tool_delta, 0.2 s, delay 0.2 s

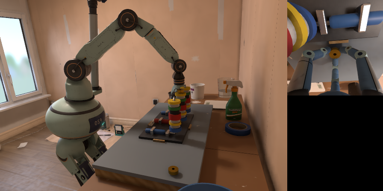R 179 366 1023, 0 100 1, -54 -1 84, 28, tips 0 -22 147, 19 11 147, -19 12 147. Base. Camera 1196, -2 25 97, 100 8 0

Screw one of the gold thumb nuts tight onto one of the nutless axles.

R500500432500500500482t500511495i486491492m513492493 B500500500
